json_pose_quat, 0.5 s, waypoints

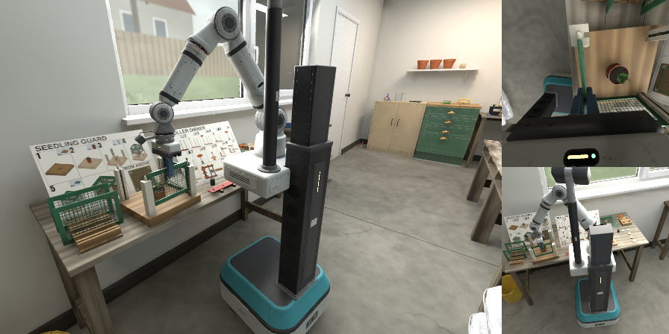R 158 446 886, 0 0 -100, 98 20 0, 4. Base. Camera -638 767 1209, 69 -64 -35, -68 -73 0
{"arm": {"position": [0.158, 0.446, 0.886], "rotation": [0.000, -0.631, -0.775, 0.000], "gripper": 0.004}, "base": [0.000, 0.000, 0.000]}

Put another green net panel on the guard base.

{"arm": {"position": [0.158, 0.447, 0.859], "rotation": [0.001, -0.631, -0.776, -0.002], "gripper": 0.000}}
